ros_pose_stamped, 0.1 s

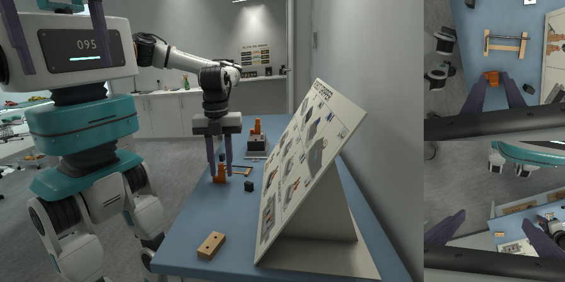R 300 -115 363, 0 0 -100, 0 100 0, 128. L 395 177 36, -1 0 -100, 88 47 -1, 36. Base. Camera 811 -336 351, -62 72 -32, 78 62 -10
right_pose: {position: {x: 0.3001, y: -0.1146, z: 0.3627}, orientation: {x: 0.000, y: -1.000, z: 0.000, w: 0.000}}
right_gripper: {position: 0.1280}
left_pose: {position: {x: 0.3955, y: 0.1765, z: 0.0363}, orientation: {x: -0.513, y: -0.859, z: 0.002, w: 0.003}}
left_gripper: {position: 0.0359}
base: {forward: 0.0000, left: 0.0000, turn_left: 0.000}

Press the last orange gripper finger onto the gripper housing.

right_pose: {position: {x: 0.3000, y: -0.1148, z: 0.3628}, orientation: {x: 0.000, y: -1.000, z: 0.000, w: 0.000}}
left_pose: {position: {x: 0.3958, y: 0.1765, z: 0.0334}, orientation: {x: -0.514, y: -0.858, z: 0.002, w: 0.001}}
base: {forward: -0.0001, left: 0.0000, turn_left: 0.000}
